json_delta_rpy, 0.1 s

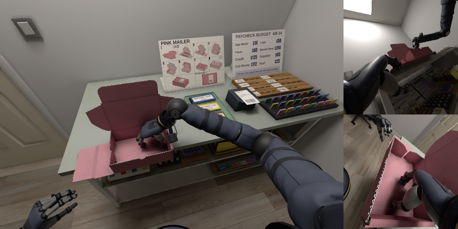R 472 -2 817, 1 -1 -100, 19 98 -1, 52, tips 15 13 124, 24 80 125, 6 81 125, -10 40 66, -21 39 60. L 339 308 750, 56 -74 -36, -21 30 -93, 52, tips 15 -13 125, 24 -80 125, 6 -81 125, -10 -40 66, -22 -39 59. Base. Head -12 45. Camera 126 -17 1329, 70 -14 -70, -20 -98 0

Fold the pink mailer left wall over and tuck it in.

{"right": {"grip": 0.59}, "left": {"position": {"x": 5.9, "y": 3.0, "z": -10.9}, "rotation": {"roll": -1.9, "pitch": -1.7, "yaw": 1.8}, "grip": 0.55}}
